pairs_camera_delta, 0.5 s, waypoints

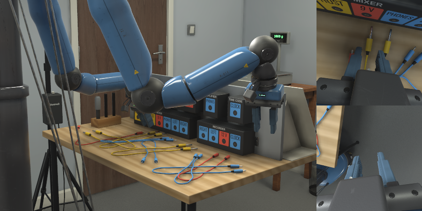R 298 60 1225, 12 91 41, 89 8 -44, 34. L -47 78 1954, 33 84 43, 62 14 -77, 31. Base. Camera 500, 0 -98 -19

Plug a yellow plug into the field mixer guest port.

R: position x=+0 y=+0 z=+0 rotation rx=+0.0 ry=+0.1 rz=+0.0 | L: position x=+13 y=+37 z=+18 rotation rx=+0.0 ry=-0.1 rz=+0.5 | base forward=+0 left=+0 turn_left=+0.0
